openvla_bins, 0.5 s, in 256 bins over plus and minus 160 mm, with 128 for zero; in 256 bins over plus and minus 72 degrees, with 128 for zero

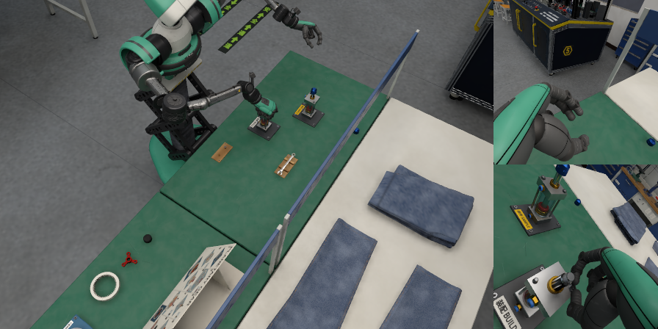R 94 -223 1872, -3 54 84, 99 13 -5, 0, tips 16 36 106, 24 55 108, 6 44 63, -10 41 57, -22 41 51. L 331 -584 1942, 42 88 23, -82 47 -33, 30, tips 15 -24 124, 24 -69 125, 6 -70 125, -10 -40 66, -21 -40 59. Base. Camera 1574, 2 -55 -84

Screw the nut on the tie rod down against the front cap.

126 129 128 127 161 178 0 128 128 128 128 128 128 128 128 128 128 129 127 128 128 128 128 128 128 128 128 128 81 128 128 128 128 128 128 128 128 128 128 128 128 128 128 128 128 128 128
